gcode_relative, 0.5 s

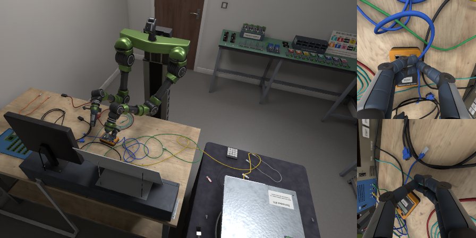R 612 -274 939, 59 -1 -81, -74 -41 -54, 0, tips 0 -5 143, 12 3 146, -12 2 146. L 684 -90 927, 14 -3 -99, 96 -24 14, 0, tips 0 7 144, 12 -6 144, -12 -5 143. Base. Camera 1512 505 2107, -70 -11 -70, -24 97 8

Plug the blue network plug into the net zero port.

T1 M100 (thumb) 0.0 9.9 -6.0
T1 M100 (index) 0.0 -8.6 -4.7
T1 M100 (middle) 0.0 -8.5 -5.2
